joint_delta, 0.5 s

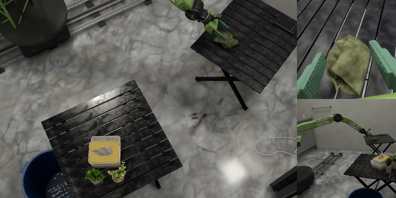R joints -5 77 52 0 -5 171, 1321 107 578, 82 7 -57, 18 -98 14, 74. Torso joints 489. Camera 1390 -1154 2257, -17 39 -91, 92 38 -1

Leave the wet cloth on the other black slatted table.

R500394688506424494511
